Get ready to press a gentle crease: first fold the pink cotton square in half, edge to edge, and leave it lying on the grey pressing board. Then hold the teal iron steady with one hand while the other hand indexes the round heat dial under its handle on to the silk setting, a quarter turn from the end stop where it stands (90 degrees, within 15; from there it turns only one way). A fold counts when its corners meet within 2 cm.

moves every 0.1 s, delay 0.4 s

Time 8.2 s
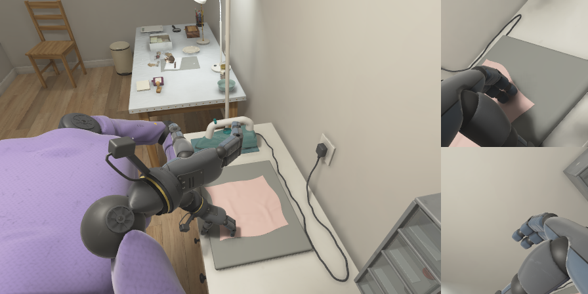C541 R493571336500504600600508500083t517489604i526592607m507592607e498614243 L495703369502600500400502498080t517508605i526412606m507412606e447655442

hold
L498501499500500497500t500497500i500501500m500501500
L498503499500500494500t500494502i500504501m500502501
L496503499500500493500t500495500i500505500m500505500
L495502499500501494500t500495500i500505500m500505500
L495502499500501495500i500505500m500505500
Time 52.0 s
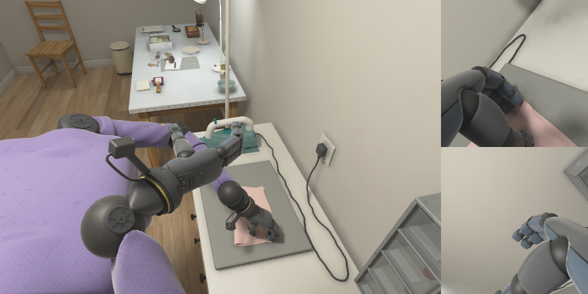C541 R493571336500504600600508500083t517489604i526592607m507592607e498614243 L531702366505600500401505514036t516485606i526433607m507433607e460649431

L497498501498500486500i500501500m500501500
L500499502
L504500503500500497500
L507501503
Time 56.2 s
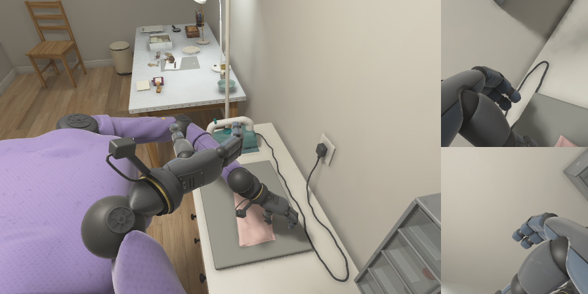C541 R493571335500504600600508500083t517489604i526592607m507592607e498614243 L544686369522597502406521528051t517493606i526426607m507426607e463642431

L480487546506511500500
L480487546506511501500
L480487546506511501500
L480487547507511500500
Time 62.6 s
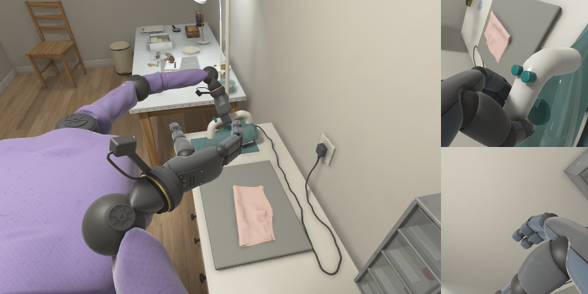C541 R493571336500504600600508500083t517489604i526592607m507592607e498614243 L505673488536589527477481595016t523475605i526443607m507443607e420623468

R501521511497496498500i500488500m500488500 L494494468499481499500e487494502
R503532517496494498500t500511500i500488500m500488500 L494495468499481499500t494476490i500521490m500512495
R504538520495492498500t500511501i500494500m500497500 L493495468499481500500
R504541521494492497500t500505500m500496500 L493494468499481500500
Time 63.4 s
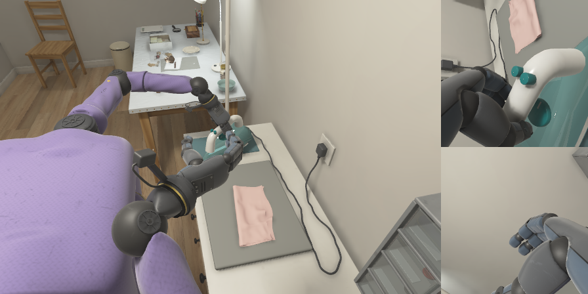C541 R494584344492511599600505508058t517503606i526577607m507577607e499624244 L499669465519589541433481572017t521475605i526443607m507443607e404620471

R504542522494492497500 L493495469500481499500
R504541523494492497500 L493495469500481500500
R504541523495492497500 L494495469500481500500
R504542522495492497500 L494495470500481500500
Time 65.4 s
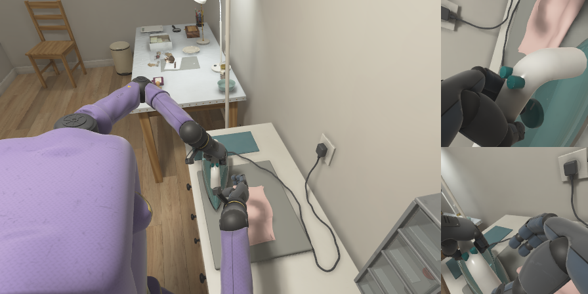C541 R504669390450550571582500558054t517506606i526575606m507575606e498644271 L491679429483589542402481500008t514472603i526448605m507447605e425624466

hold
Li500499500m500499500
hold
hold
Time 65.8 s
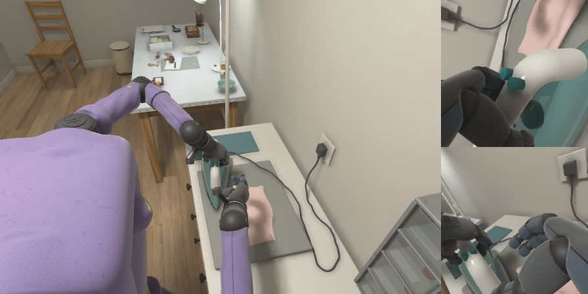C541 R504669390450550571582500558054t517506606i526575606m507575606e498644271 L491679429483589542402481500043t516489606i526430607m507430607e425624466

L499498499
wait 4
R497498498
hold
R498498498
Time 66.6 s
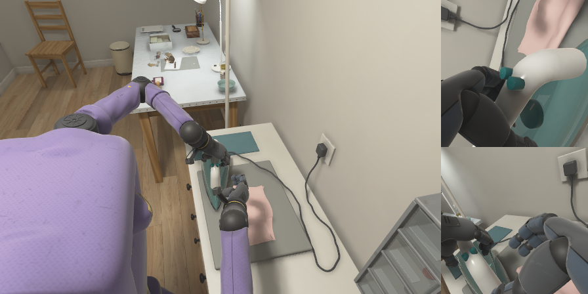C541 R504669390450550571582500558054t517506606i526575606m507575606e498644271 L491679429483589542402481500053t517494606i526426607m507426607e425624466

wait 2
R497502505500499500500 L499498499497497498500t500499500i500501500m500501500
R494506511 L500498500494494496500t500497500i500503500
R491510517 L500498501492491494500t500501500i500501500m500501500
R490513520 L500498501491488493500t500500499
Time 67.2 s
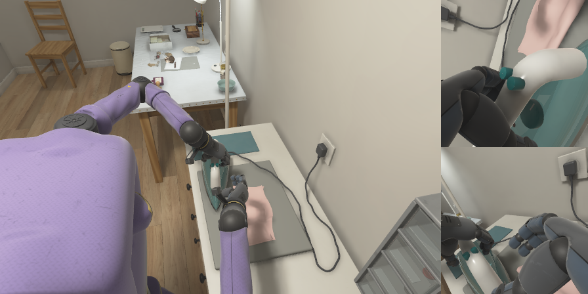C541 R503669390450550571582500558054t517506606i526575606m507575606e498645271 L491679429483589542402481500053t517494606i526426607m507426607e425624466

R490514521500499500500 L500498501490488492500t500501500
R491513521 L500498501490488492500
R491511518 L500498500489488492500
R490510514 L500499500489488492500
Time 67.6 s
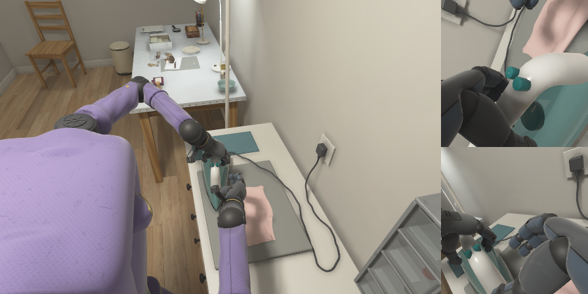C541 R502671394449550570581500559054t517506606i526575606m507575606e497646276 L491679429484593534401486493050t517493606i526427607m507427607e423625467

R491507511 L499499500490488493500t500499500
R491506510 L499499501490488493500
R493504508 L500503500493491495500
R494503506t500506500i500494500m500494500 L500507500496495497500
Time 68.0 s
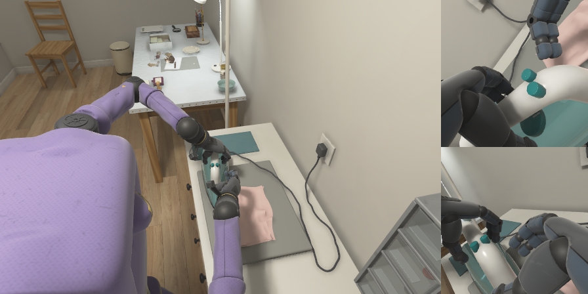C541 R498678404448550570580500559054t517506606i526575606m507575606e494650285 L492679429491598516403495476051t517494606i526427607m507427607e418625469

R496501502t500512500i500488500m500488500 L500508498
Ri500488500m500488500 L500506499
Rt500511500i500488500m500488500
Rt500509500i500488500m500488500 L499500499
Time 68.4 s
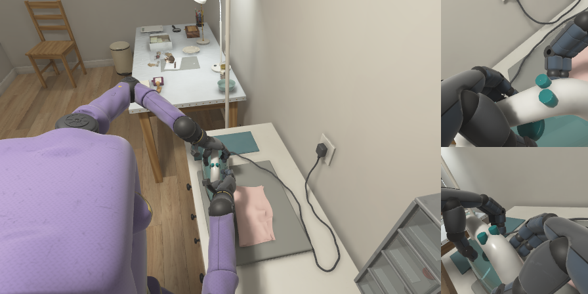C541 R495681409448550570580500559054t517506606i526575606m507575606e491653290 L492680429499600501408499460051t517493606i526427607m507427607e414626469

Rt500499499i500499500m500496500
Rt501513497i500492497m500496499
Rt502529490i500483492m500492496
Rt504539484i500475488m500487495
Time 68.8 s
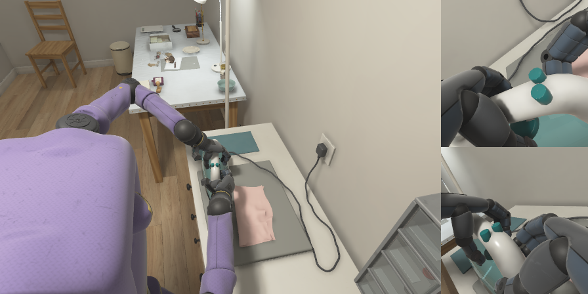C541 R494682410449550570581500559032t517516606i526563606m507563606e491654291 L493683429500600500409500459051t517493606i526427607m507427607e414627469

Rt503536485m500487495
R500498498t504538484i500473487m500484495
hold
L499498497500501499500
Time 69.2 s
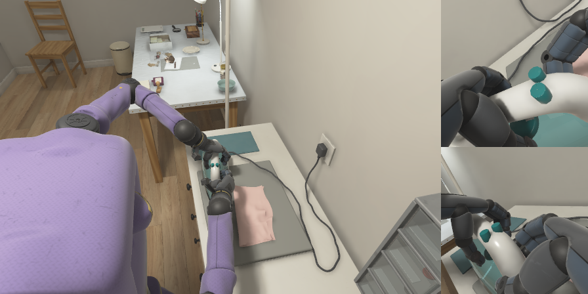C541 R494682410449550570581500559028t517518605i526561607m507561607e490654291 L493683429500600500409500459051t517493606i526427607m507427607e414627469

Ri500473487 L498497497500502499500t500495500i500506500m500506500e500497500
L498498497500502500500t500489500i500512500m500512500e501496500
L499498498t500489500
Lt500495499i500503499m500501499
Lt501488498i500507498m500503499
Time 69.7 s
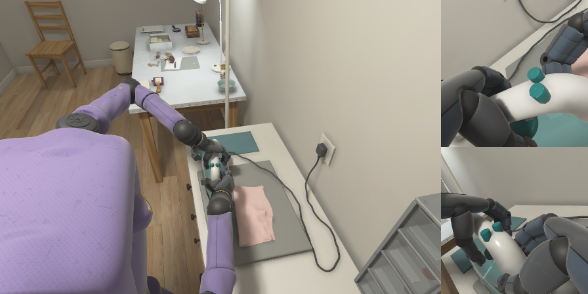C541 R494682410448550570581501559026t518519605i526561606m507561606e490654291 L492683429500600500408500460050t517493606i526427607m507427607e413627469

Lt501494499i500503499m500501499
L500498499501502500500
L500499499501514500500t500495500i500503500m500501501
L499499499500528500500i500503500
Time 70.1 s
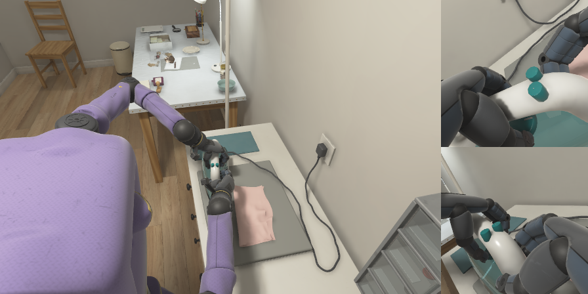C541 R494682410448550570581501559026t518519605i526561606m507561606e490654291 L492683429500600500408500462033t517485606i526436606m507436606e413626469

L499499500500534500500m500501500
L499500500500534500500t500494499i500505499m500502500
L499500499500533500500t500493499i500505499m500502500
L499500499500531499500t500492499i500505499m500502500
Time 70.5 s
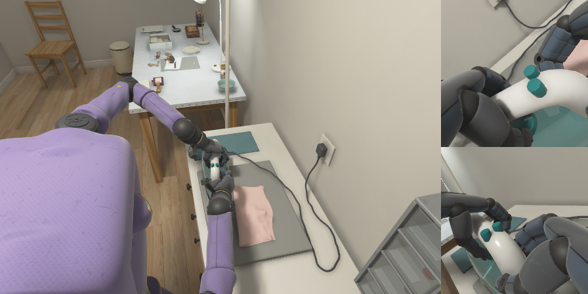C541 R494682410448550570581501559026t518519605i526561606m507561606e490654291 L492683428500600500403500475026t517481605i526439606m507439606e412626470

L500500499500522499500t500497499i500501499m500499500
Lt500505500i500494500m500492500
L500501499500502500500t499513501i500486501m500486501
Lt499515501i500486501m500486501
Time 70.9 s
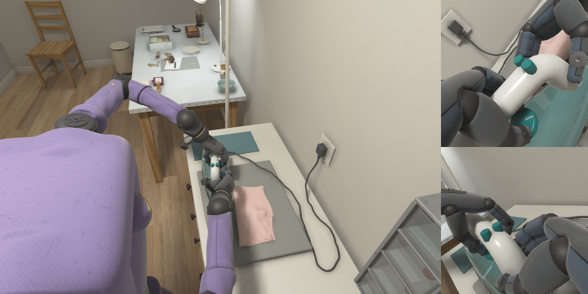C541 R494682410448550570581501559026t518519605i526561606m507561606e490654291 L492682429499600500403499525021t517478605i526442606m507441606e406624471

Rt503538483m500484494 Lt499516500
Lt500513499
Lt500504500
Lt501500500
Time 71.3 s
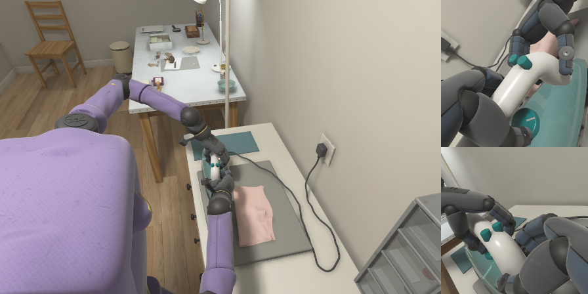C541 R494682410448550570581501559026t518519605i526561606m507561606e490654291 L493682429500600500407500538033t517482605i526433606m507433606e406624471

L499498498500491500500t500497500
L499498498500478500500t500498500
L499498498500471500500e502511499
L499498499500467500500e505517498
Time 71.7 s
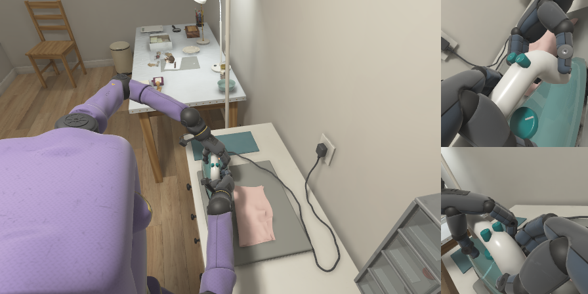C541 R494682410448550569581501559026t517519605i526561606m507561606e490654291 L492683429500600500407500538053t517496605i526427607m507427607e406624471

L499499499500461500500e514522495
L500498499500460499500
L500498498500474499500
hold
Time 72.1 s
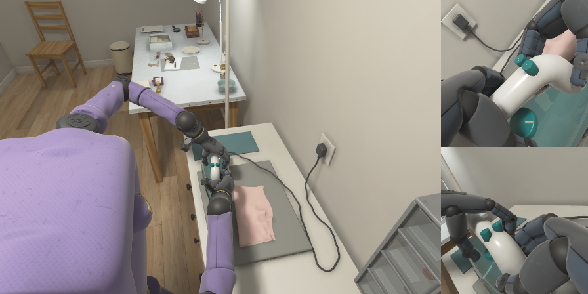C541 R494682410448550570581501559026t518519605i526561606m507561606e490654291 L492683429499600500400499505051t517493606i526427607m507427607e406626471

hold
L499499499t500494500i500506500m500506500
L499499499500500500500t500488500i500512500m500512500
Lt500488500
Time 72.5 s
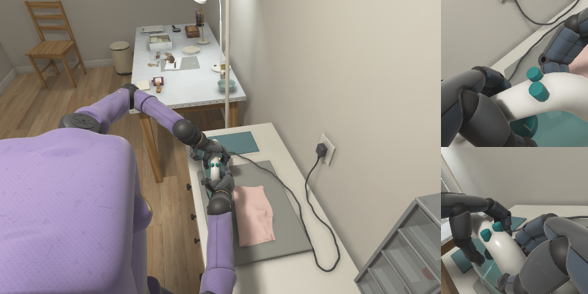C541 R494682410448550570581501559026t517519605i526561606m507561606e490654291 L492683429501600500408500462051t517493606i526427607m507427607e411633469

Rt502538484 Lt500490499i500506498m500503499
Lt501486497i500508497m500503498
Lt501492498i500503498m500500499
L500499499500502500500t500496500i500503500m500501501
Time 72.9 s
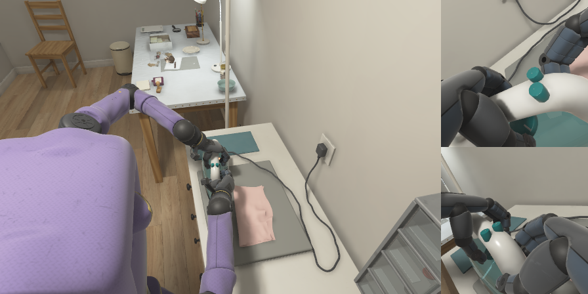C541 R494682410448550570581501559026t517519605i526561606m507561606e490654291 L492683429501600500408500461037t517487606i526434607m507434607e412633469

L500500499501514500500t500498500i500503500m500500501
L500500499501528500500t500497500m500501501
L499500499500527500500t500502501i500499501m500499501
L499500499500514500500t500503501
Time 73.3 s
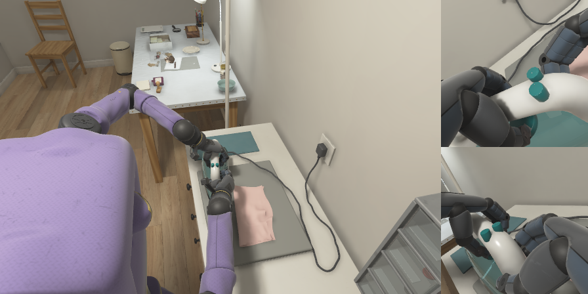C541 R494682410448550570581501559026t517519605i526561606m507561606e490654291 L492683429500600500408500462023t517478604i526439605m507439605e412633469

Lt500504501
Lt500504501
R499498499500500500500 L499498499t500504501
Lt500504501
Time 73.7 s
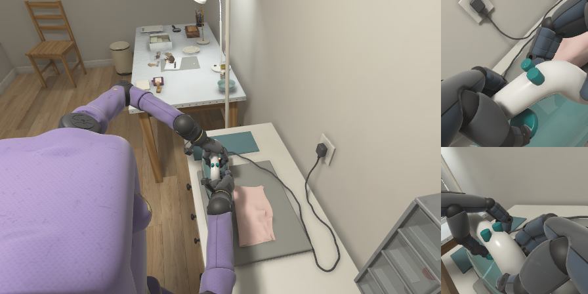C541 R494682410448550570581501559026t517519605i526561606m507561606e490654291 L492683429500600500400500492022t517478605i526440606m507440606e407630470

Lt500504501
hold
Lt500502500
hold
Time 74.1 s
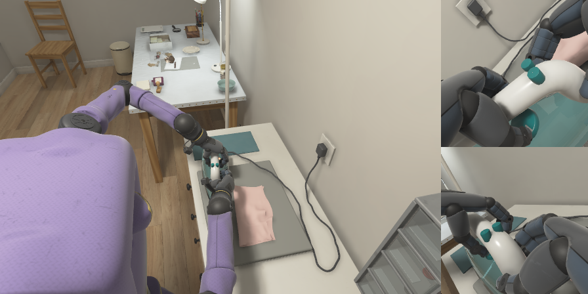C541 R494682410448550569581501559026t517519605i526560606m507560606e491654291 L492682429500600500400500494026t517481606i526439607m507439607e407630470

L500499499500504500500t500500499
L500499499500509500500t500499499
L500499499500512499500t500498500
L500500499500513499500t500497500
L499500499501518500500
L499499499501526500500t500497500
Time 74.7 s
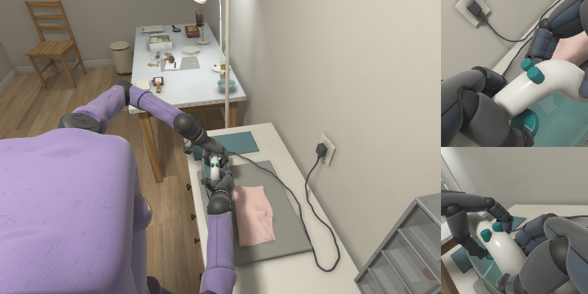C541 R494682410448550569581501559026t517519605i526560606m507561606e491654292 L492682429500600500400500496029t517484606i526439607m507439607e407630470

L500499499500523500500t500511500i500488500m500488500
L501499499500511499500t500513499
Lt500514499
Lt500507500
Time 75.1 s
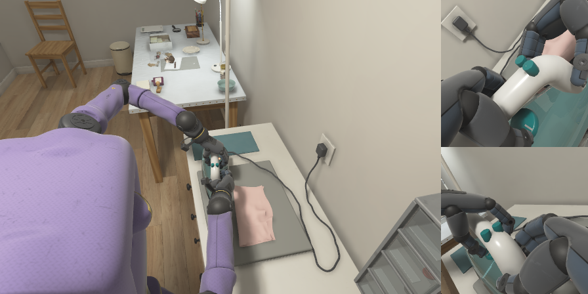C541 R494682410448550569581501559026t517519605i526560606m507561606e491654292 L492683429500600500402500518028t517483606i526439607m507439607e405629470

L498498499500500500500t500501500
Lt500498500
hold
hold
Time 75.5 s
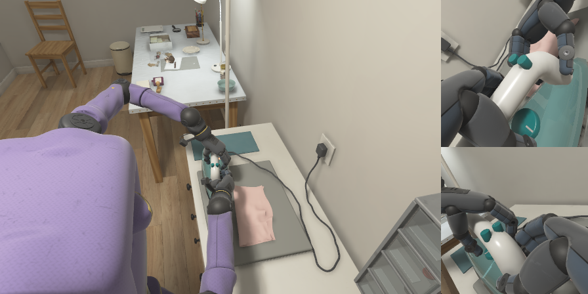C541 R494682410448550569581501559026t517519605i526560606m507560606e491654292 L493683429501600500407501538049t517493605i526428607m507428607e405628470

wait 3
L499499499
L499500499
L499500499500500501500
hold
hold
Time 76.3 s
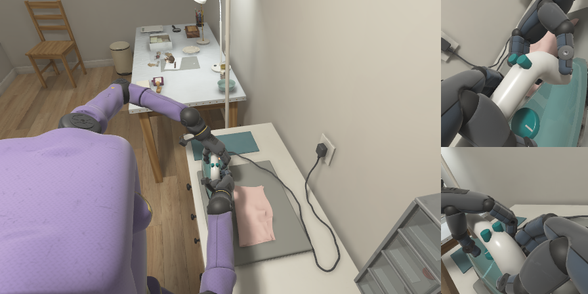C541 R494682410448550569581501559026t517519605i526560606m507560606e491654292 L493683429501600500407501538050t517493605i526427607m507427607e405628470

L499498499
Rt500520495i500485495m500492498 L499497499502499500500
Rt500499500i500499500m500499500 L499496499505496501500
Rt500498500i500502500m500502500 L499495498507494502500
Rt500497500i500504500m500504500 L499493498510492502500
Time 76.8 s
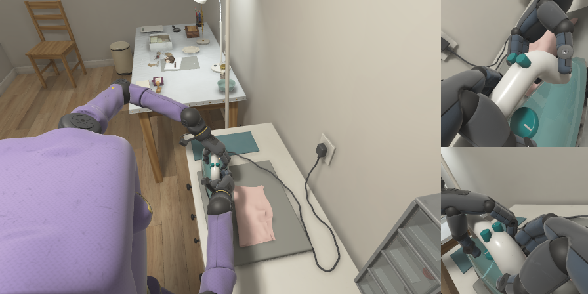C541 R494682410448550569581501559026t517519605i526560606m507560606e491654292 L493683429500600500407500538050t517493605i526427607m507427607e405628470

R498499498t500491500i500511500m500511500 L499492498512491503500
Rt500482499i500521499m500518500 L499492498512490503500
Rt500485500i500514500m500514500 L499493498512490503500
Rt500492500 L499493499512490503500
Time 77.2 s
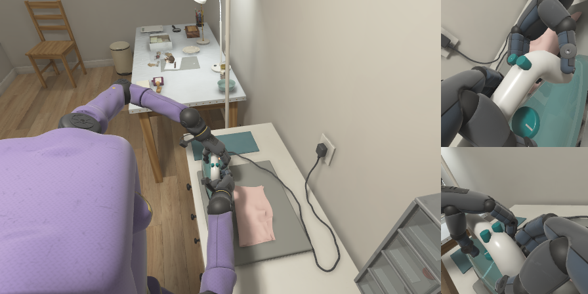C541 R494682410448550569581501559030t517516606i526562607m507562607e491654291 L492682429498600506406496533050t517493605i526427607m507427607e407629470

Rt500499500i500501500m500501500 L499493499512490503500
L499493498512490503500
L500493498511491502500
L500494498509493502500
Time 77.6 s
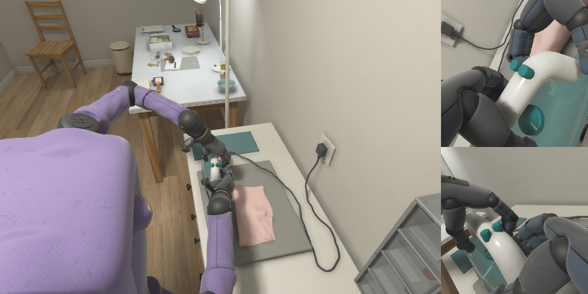C541 R494682410448550569581501559060t517502606i526578607m507578607e491654291 L492679429492597523402488518050t517493605i526427607m507427607e413630469

L499495499506495502500
hold
hold
hold
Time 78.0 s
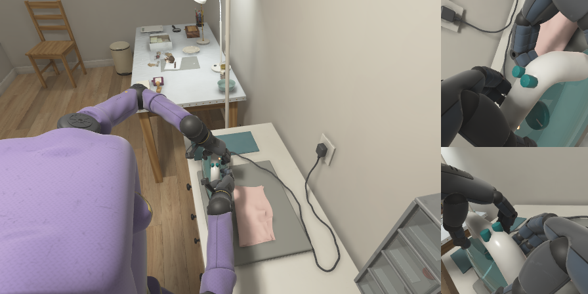C541 R494682410448550569581501559062t517501606i526579607m507579607e491654291 L492677429484591537402482500050t517493605i526427607m507427607e422632466

Lt500487500i500512500m500512500
hold
Lt500488500i500512500m500512500
Lt500490500i500512500m500512500
Lt500491500i500506500m500506500
